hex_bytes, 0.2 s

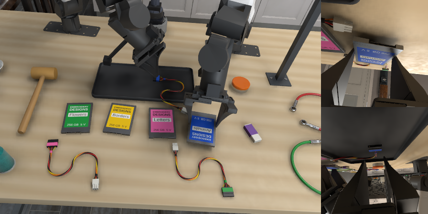R 13 506 595, 71 70 -4, -2 8 100, 33. L 145 518 420, -9 84 -53, 98 -1 -18, 69. Camera 545, 5 75 66, 100 -6 0

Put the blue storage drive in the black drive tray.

7B27C866987981B8499027BA6E76BA8547C284C375
